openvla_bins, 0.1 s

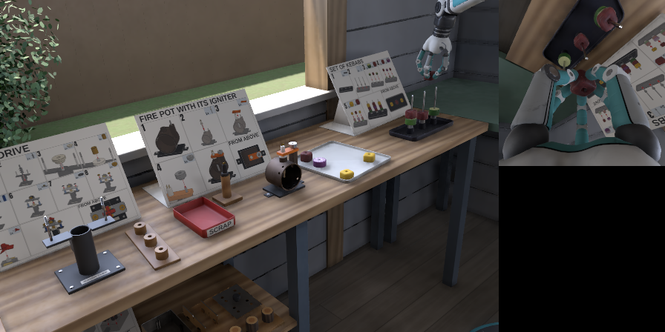R 707 -363 1810, -4 84 55, -48 -50 72, 32, tips 0 -23 146, 23 -8 147, 15 20 146, -14 19 146, -22 -7 146. Base. Camera 665, -7 -92 -40

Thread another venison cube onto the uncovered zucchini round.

139 125 137 128 130 129 27 128 128 128 128 128 128 128 128 128 128 128 128 128 128 128 128 128 128
